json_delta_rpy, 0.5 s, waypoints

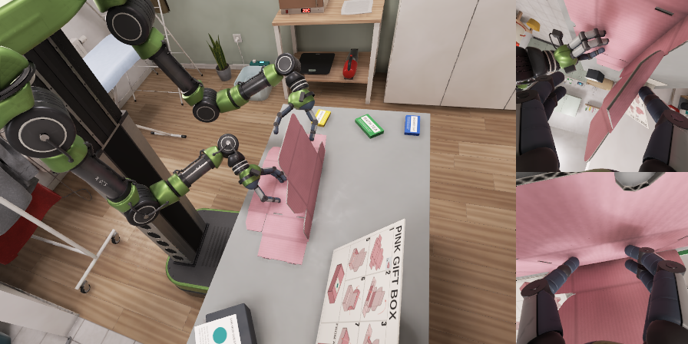R 491 -2 902, 78 2 -62, 5 99 10, 66, tips 0 -42 145, 12 40 147, -12 41 147. L 538 139 1041, -16 -83 -53, 97 -4 -24, 106, tips 0 63 145, 12 -60 147, -12 -60 147. Base. Camera 709 -564 1769, -28 57 -78, 96 21 -19

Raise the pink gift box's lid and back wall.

{"right": {"position": {"x": -1.0, "y": -0.7, "z": -10.6}, "rotation": {"roll": 0.2, "pitch": 1.4, "yaw": 0.4}, "grip": 0.55, "thumb": {"thumb_x": 0.0, "thumb_y": -0.5, "thumb_z": 1.0}, "index": {"index_x": 0.0, "index_y": 6.2, "index_z": 0.0}, "middle": {"middle_x": 0.0, "middle_y": 0.4, "middle_z": -0.1}}, "left": {"position": {"x": -27.2, "y": 1.1, "z": -9.2}, "rotation": {"roll": 0.1, "pitch": 0.9, "yaw": -5.2}, "grip": 0.86, "thumb": {"thumb_x": 0.0, "thumb_y": -0.7, "thumb_z": 2.3}, "index": {"index_x": 0.0, "index_y": -2.2, "index_z": 0.1}, "middle": {"middle_x": 0.0, "middle_y": -2.2, "middle_z": 0.1}}}
